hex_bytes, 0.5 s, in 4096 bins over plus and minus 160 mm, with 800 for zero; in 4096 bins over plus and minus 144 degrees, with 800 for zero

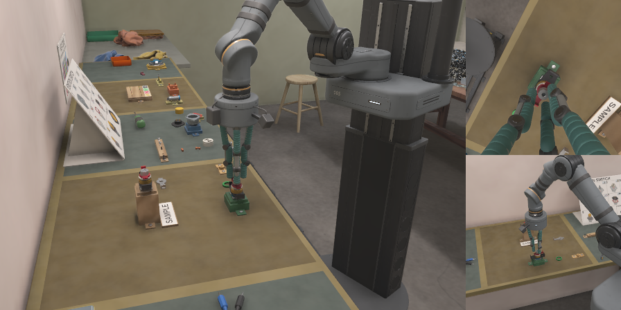R 7 475 973, 0 100 0, 1 0 -100, 23. Base. Camera 562, 0 40 92, 100 0 0

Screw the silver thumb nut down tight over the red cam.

7FF8057FF8047FE4ABD2B800800800
